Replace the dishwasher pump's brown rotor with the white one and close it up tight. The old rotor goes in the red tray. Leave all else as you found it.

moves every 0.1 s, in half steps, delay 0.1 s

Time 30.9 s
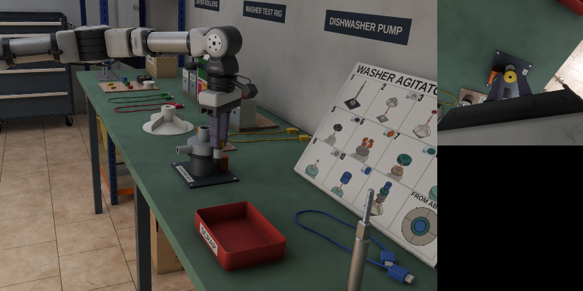C521 R503587483499600499448499415026e424538525

hold
hold
R497492501501456498500
R497492501501412498500
R496492500501390498500
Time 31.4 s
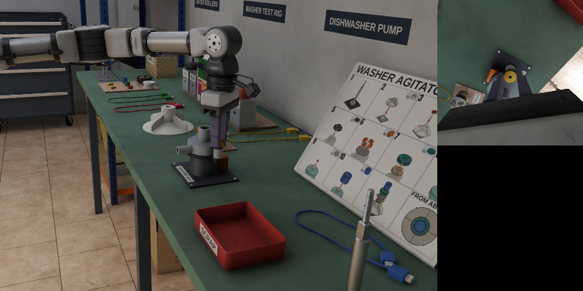C521 R503587483500600499467499406026e424538525

R496492498501388498500
R496492498501388498500
R496494498501388498500
R496494498500388500500
R496494498500388500500
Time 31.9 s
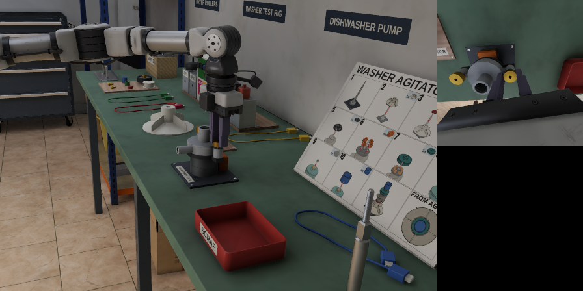C521 R503587483500600500562500421026e423537526

R496494498500388500500
R496494498500388500500
R497494497500388500500
R497494497499388497500
R499494497499388497500
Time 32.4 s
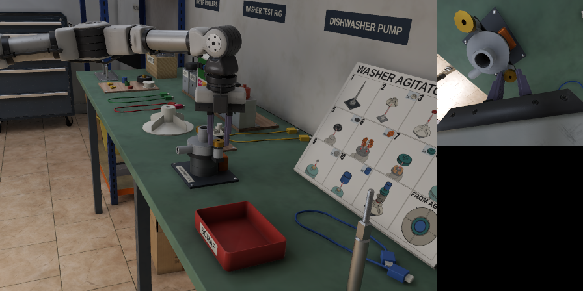C521 R503587483500600500600500510026e423536525

R499492497499394497500e499500502
R499492497499426497500
R499492497501462498500
R499492497501486498500
hold
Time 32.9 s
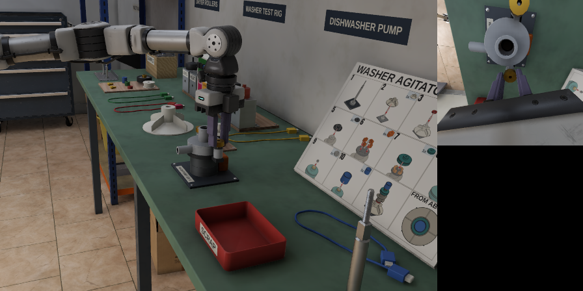C521 R503587483499600500573500569026e423536525

hold
R499496497501502498512
R499498497
R499500497
hold
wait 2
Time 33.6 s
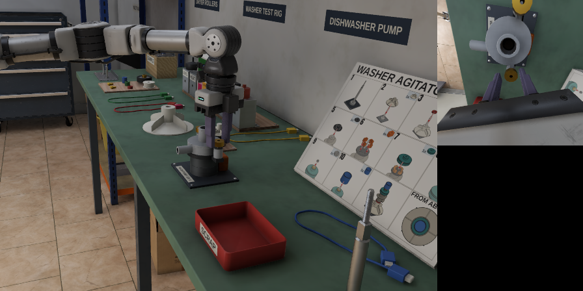C521 R503587483500600500572500569038e423536525

hold
hold
hold
R500500500500544500500
R500500500500590500500
R500500500500612500500
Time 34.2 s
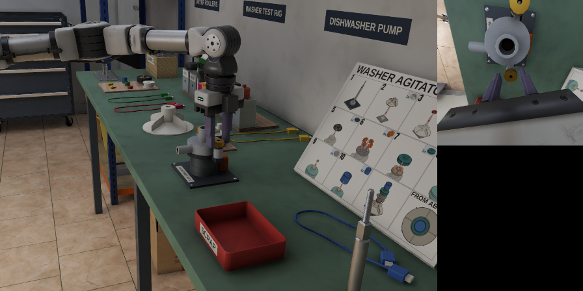C521 R503587483500600501579500561038e423536525

R500500500501614503500
R500500500501614503500
R500500500500614500500
R500500500500614500500
R500498500500614500500
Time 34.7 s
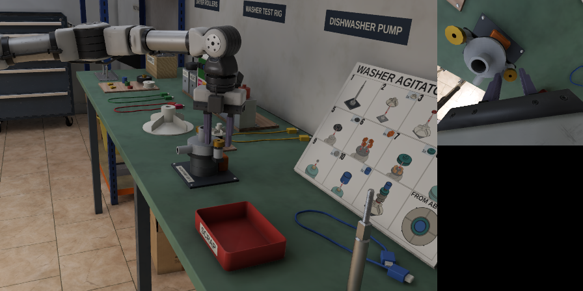C521 R503587483500600500594500465038e423537525

R500500500502614501500
R501500503502612501500
R500500500502612501500
R500500500500614500500
R500500500499614502500
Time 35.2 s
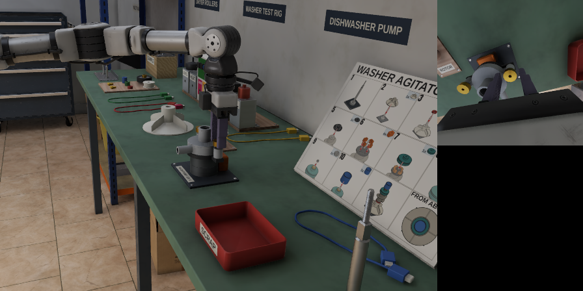C521 R503587483500600501520501402038e423537525

R502500501499614502500
R501500498502614501500
R500500500502614501500
R500500500502614501500
R500500500499614502500e499512502
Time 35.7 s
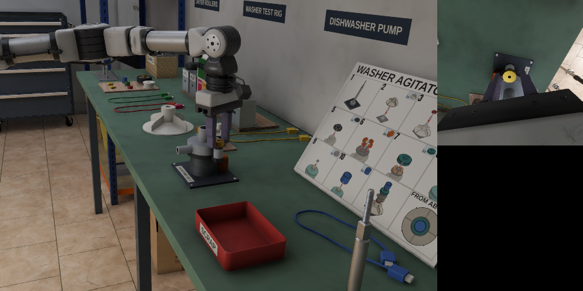C521 R503587483500600501427501432038e423537525

R498500499499614502500
R499500502500612500500
R500500500502612501500
R500500500502614501500
R501500498502614501500
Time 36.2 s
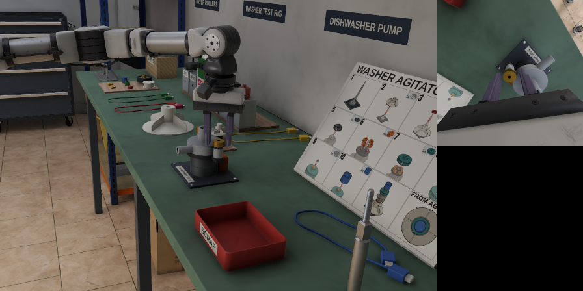C521 R503587483500600500404500526038e423539526

R500500500500614500500
R500500500499614502500
R500500500501614503500
R500500500502614501500
R500500500500608500462
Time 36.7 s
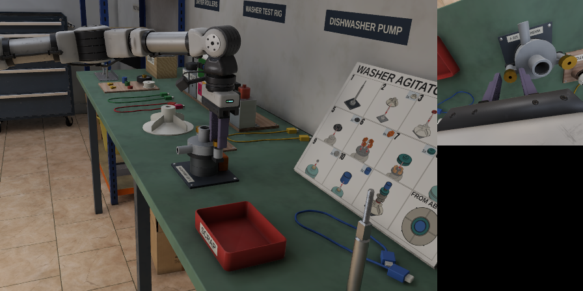C521 R503587483500600500472500596038e424539525

R500500500500574500500
R500500500500538500500
R500500500500514500500
hold
hold
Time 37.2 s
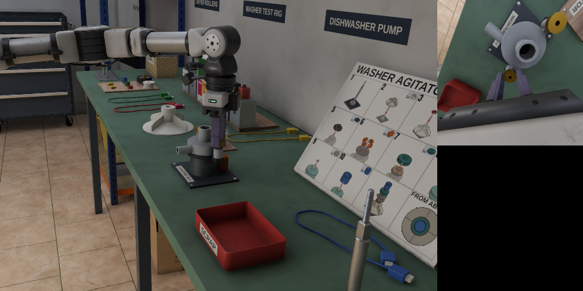C521 R503587483500600500528500596026e423539526

hold
R501498498500500500500
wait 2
R501498498500456500500
R501498498500410500500
R501498498498388499500
R501498498498386499500
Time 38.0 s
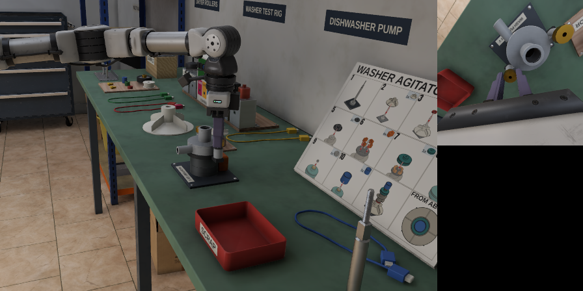C521 R503587483500600501499499600026e424538525

R500498500499386497500
R500498500499386497500e502504501
R500498500499388497500
R500496500499388497500
R500496500499388497500
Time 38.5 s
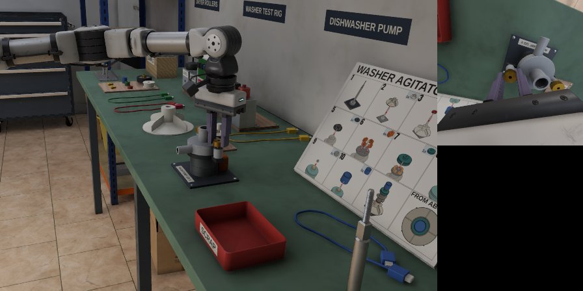C521 R503587483499600501415499552026e424539525

R500496500499388497500
R498496499499388497500
R497494501500386496500
R497494501500386496500
R497492501502394496500
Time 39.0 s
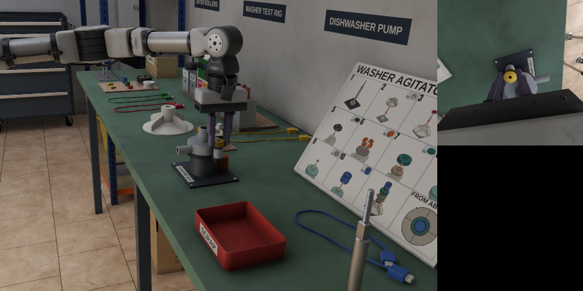C521 R503587483499600500410499456026e424538525

R497492501501426498500
R497492501501462498500
R496492500503486499500
hold
hold
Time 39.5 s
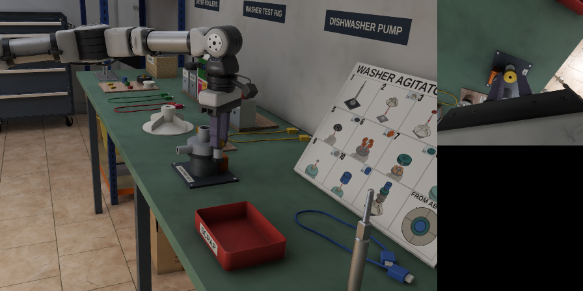C521 R503587483499600499448499415026e424538525

R496492500501456498500
R496492500501412498500
R496492500501390498500
R496492500503388499500
R496492498503388499500
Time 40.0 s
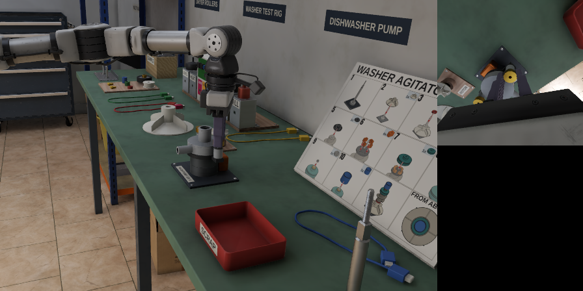C521 R503587483500600499496499400026e423537525

R496494498501388498500e499500502
R496494498500388500500
R496494498500388500500
R496494498500388500500
R497494497500388500500
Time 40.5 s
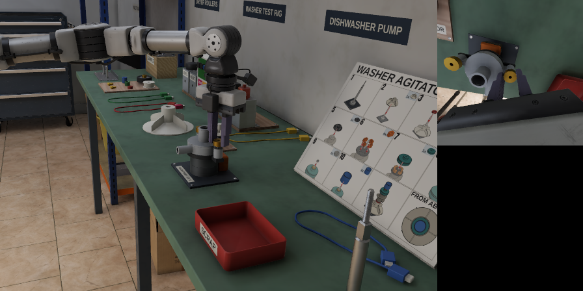C521 R503587483500600500582500443026e423537525

R497494497498388499500
R497494497499388497500
R499494497499388497500
R499492497499394497500
R499492497499426497500
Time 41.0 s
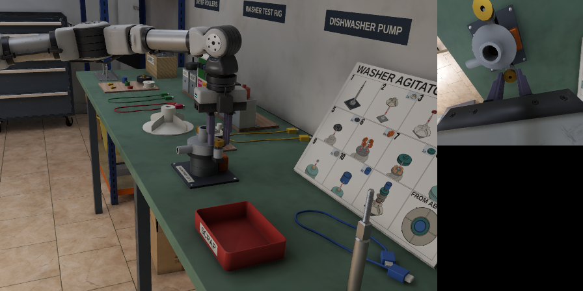C521 R503587483500600500592500539026e423536525

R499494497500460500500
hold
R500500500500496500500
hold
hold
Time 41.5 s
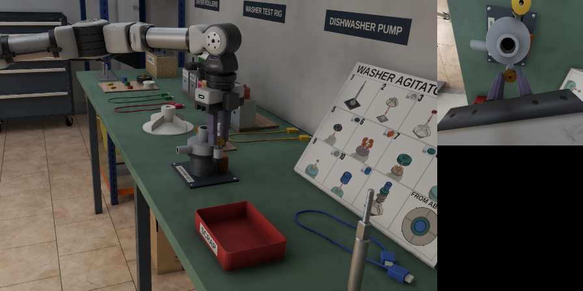C521 R503586483500600500572500569026e423535525

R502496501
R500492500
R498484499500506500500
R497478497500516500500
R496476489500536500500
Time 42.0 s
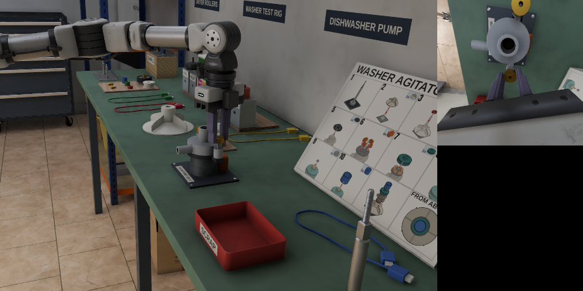C521 R503584483500600500573500568026e423534525

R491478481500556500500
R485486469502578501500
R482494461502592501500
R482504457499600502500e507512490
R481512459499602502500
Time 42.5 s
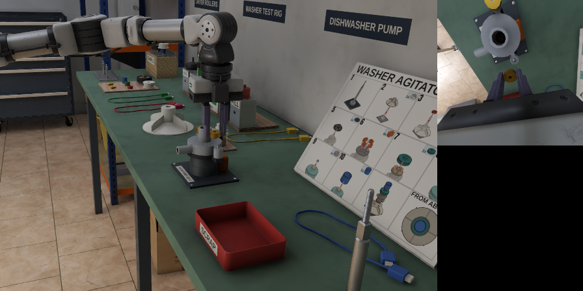C521 R500580477500600501598499519026e423532524

R483524464500604500500
R485530469500604500500
R486538472500602500500
R488542473502602501500
R489544475502604501500
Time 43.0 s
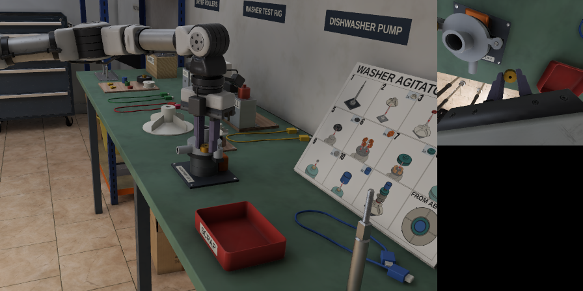C521 R496586468500600500575500433026e424537523

R489544475500602500500
R490548478500596500500
R492550483500586500500
R494552489500566500500
R496552494500546500500
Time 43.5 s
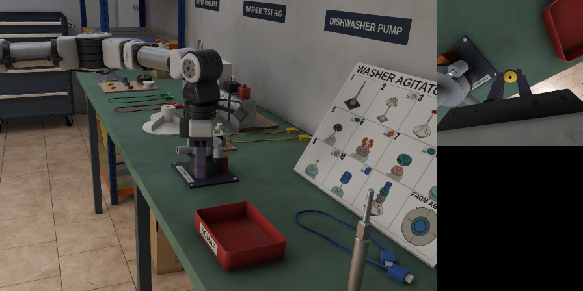C521 R493598462500600500497500400026e425543522

R497546497500524500500
R498538499
R500526500500502500500
R500516500
R500506500
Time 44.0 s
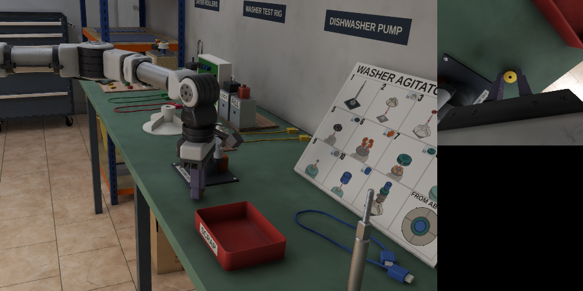C521 R493609461500600500475500403026e425548522

R500502500
hold
hold
R500502500500500500515
hold
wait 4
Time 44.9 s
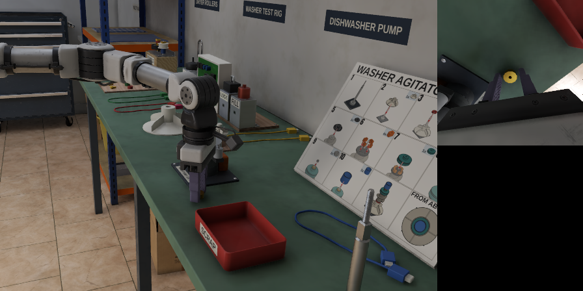C521 R493610461500600500475500403041e425549522

hold
hold
R500494500
R500486500
R500470500500504500500
R499458502500512500500
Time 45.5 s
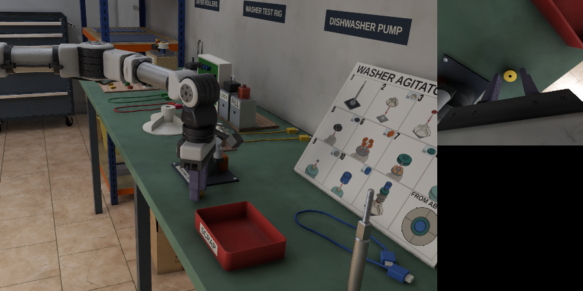C521 R493608461500600500475500403041e425548522

R499444506500530500500
R501436513502548501500e498478505
R502428521502570501500e497470507
R500430529501586503500e491468516
R498430539501594503500e488468523
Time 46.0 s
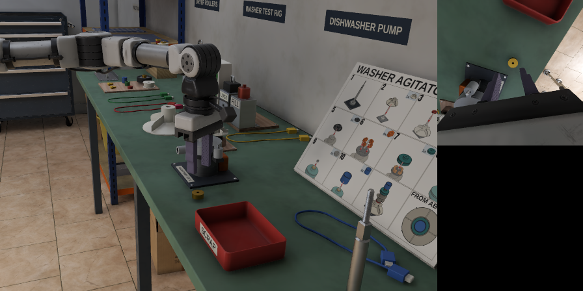C521 R493592464500600500438501422041e425542523

R499436546500598500500
R500442553500600500500
R500452559502600501500
R499464565502600501500
R498476572502600501500
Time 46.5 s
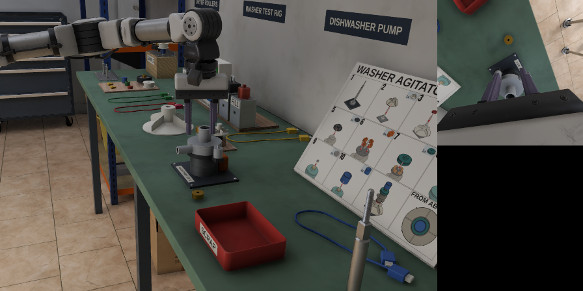C521 R492577477501600500400501498041e421534530

R498486578501600503500
R499494581501600503500
R499500581502600501500
R498504578500598500500
R498508567500596500500
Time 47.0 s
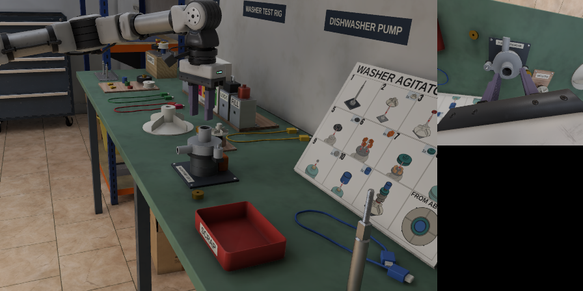C521 R492575498500600500436500577041e415534541

R499516556502590501500
R499522537502576501500
R500524524502556501500e495518511
R500516509500532500500e500516504
R501506503500512500500
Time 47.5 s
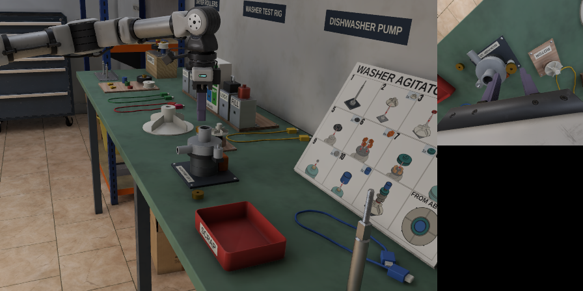C521 R492579509500600500496500600041e412537548

R500500500
hold
R500500500500502500500
R500506500500512500500
R500514500500522500500
R499524502500532500500
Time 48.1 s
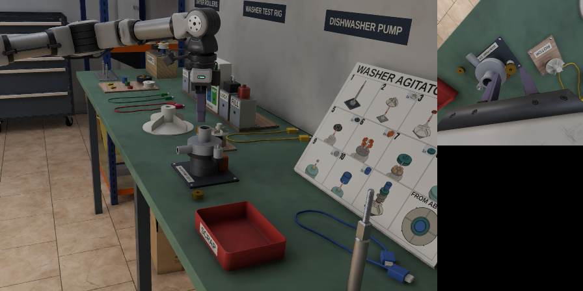C521 R492580509500600500502500600041e412538548

R499532502500534500500
R498532499500526500500
R498526499500514500500
R500514500
hold
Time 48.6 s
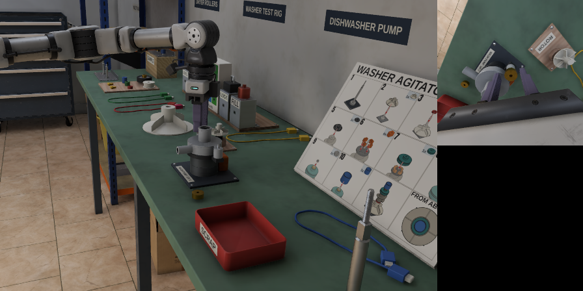C521 R491587509500600500525500597041e411541549

hold
R500500500500500500460
hold
hold
hold
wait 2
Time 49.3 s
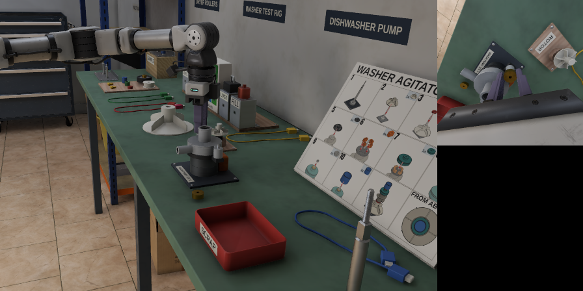C521 R492588509500600500525500597026e411542549

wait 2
R501500498500454500500
R501500498500410500500
R501500498500388500500
R501500498498386499500
R501500498498386499500
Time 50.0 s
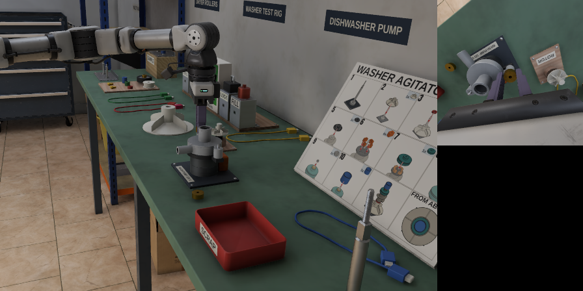C521 R492588509500600500475500597026e411541549

R500500500498386499500
R500500500499386497500e499504502
R500500500499386497500
R500500500499386497500
R498500499499386497500
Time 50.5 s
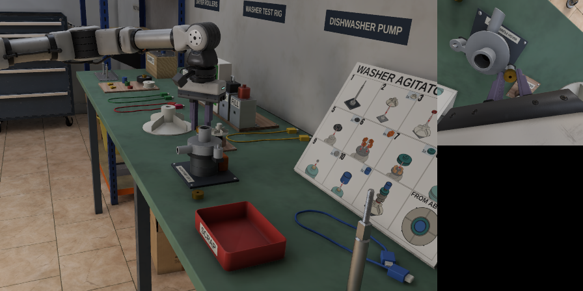C521 R492588509499600501405499530026e412541548

R498500499499386497500
R498500499500386496500
R498500499500386496500
R498500499501386498500e496506505
R497500501501386498500
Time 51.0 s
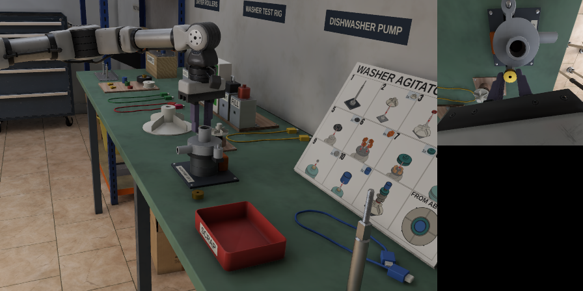C521 R492588509500600500425500434026e411541549

R496500498501386498500
R496500498501386498500
R496500498500386500500
R496500498500386500500
R496500498500388500500
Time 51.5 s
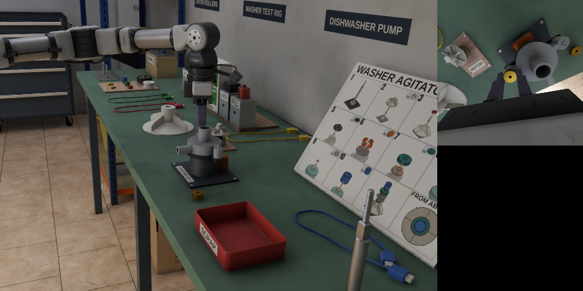C521 R492588509500600500517500401025e411541549

R496500498500388500500
R497500497498386499500
R497500497498386499500
R497500497498386499500e499506502
R497500497499386497500
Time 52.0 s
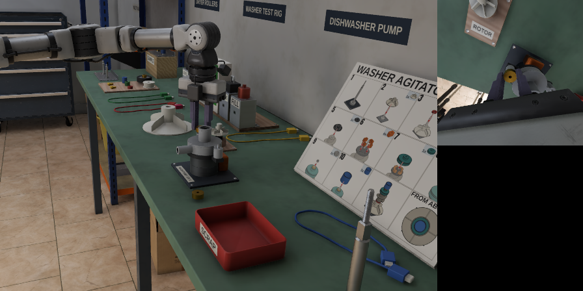C521 R492588509500600501593501462025e411540549

R497500497499386497500
R497500497499386497500
R499500497499394497512
R499500497499426497500
R499500497499462497500
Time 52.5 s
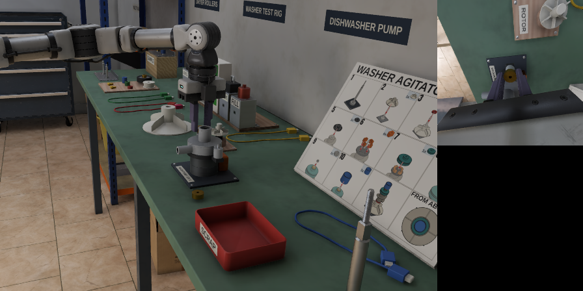C521 R492588509499600500582501558025e411540549

R499500497501486498500
R499500497501496498500
hold
hold
hold
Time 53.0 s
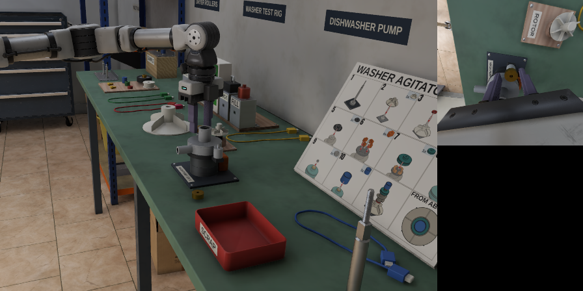C521 R491588509500600500570500571037e411540549

hold
R500500500500546500500
R500500500500590500500
R500500500500612500500
R500500500502614501500
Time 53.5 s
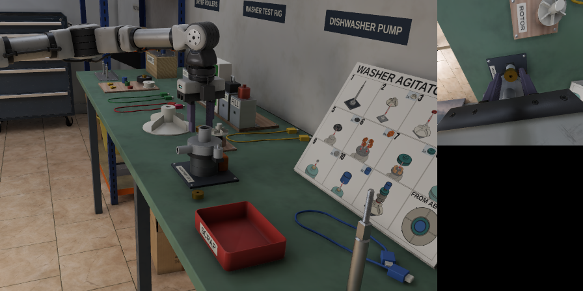C521 R491588509500600500593500538037e411540549

R500500500502614501500e503508497
R500500500500614500500
R500500500500614500500
R500500500502614501500
R500500500502614501500
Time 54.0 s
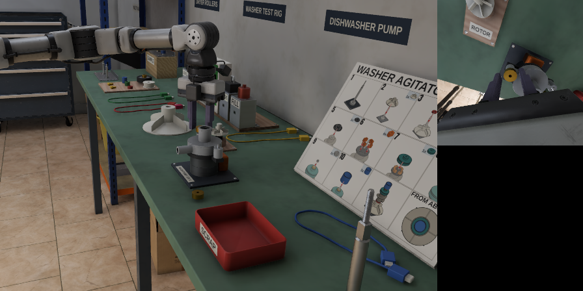C521 R492587509500600500580500441037e411541549

R500500500500612500500
R500500500500612500500
R500500500502614501500
R500500500502614501500
R500500500501614503500
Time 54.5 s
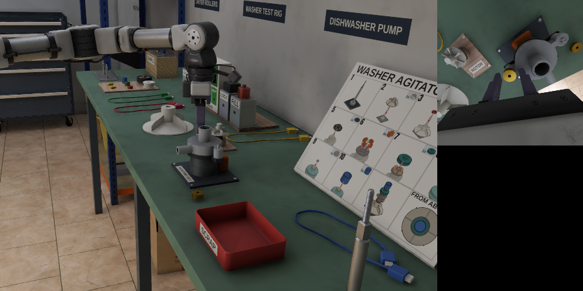C521 R492587509501600501492501400037e411541549

R500500500501614503500e501506498
R500500500500614500500
R500500500500614500500
R502500501500614500500
R501500498502614501500
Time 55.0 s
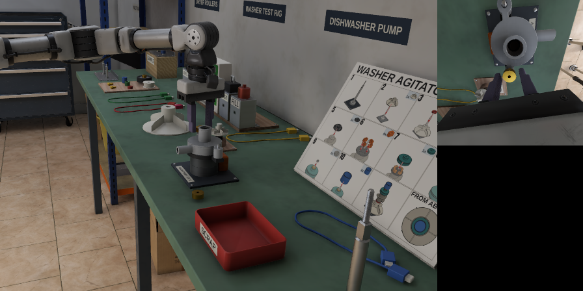C521 R491587509500600500411500455037e411541549

R500500500502612501500
R500500500502614501500
R500500500501614503500
R500500500501614503500e501508498
R500500500500614500500
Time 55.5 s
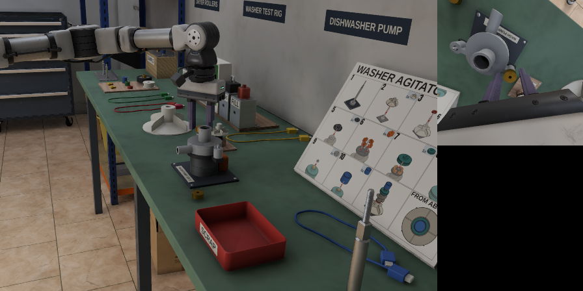C521 R492587509500600501415500552037e411541549

R500502500500614500500
R500500500502612501500
R500498500502612501500
R500498500500608500462
R500500500500576500500
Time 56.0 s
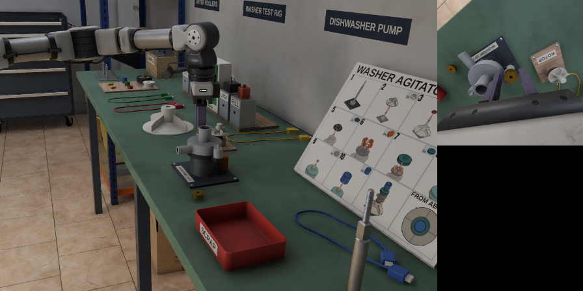C521 R492587509500600500498500600037e411541549

R500500500500540500500
hold
hold
hold
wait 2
R499500497500454500500
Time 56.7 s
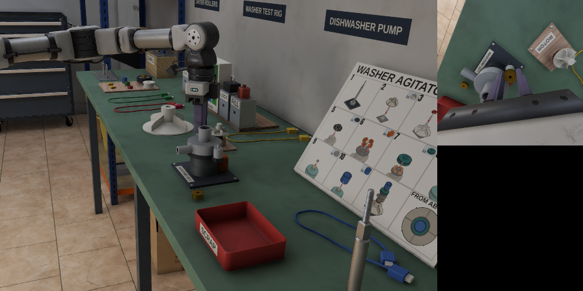C521 R492588509501600500525500597026e411541549

R499500497500410500500
R499500497500388500500
R501500498498386499500e500506500
R501500498498384499500
R501500498498384499500
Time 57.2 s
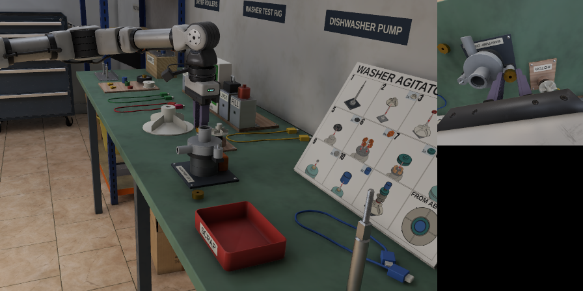C521 R492587509500600501448499585026e411541549

R500500500499386497500
R500500500499386497500
R498500499499386497500
R498500499499386497500
R498500499500386496500
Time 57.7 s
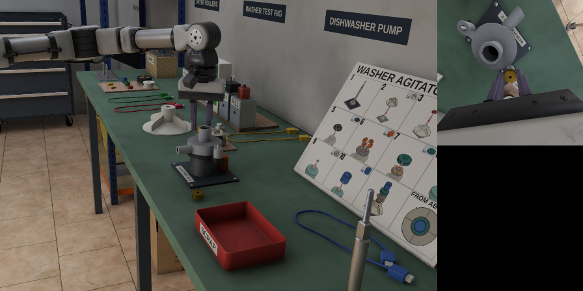C521 R492587509499600501400499500026e412541548

R498500499500386496500
R498500499500386496500e495504506
R498500499499386497500
R498500499501386498500
R496500498501386498500
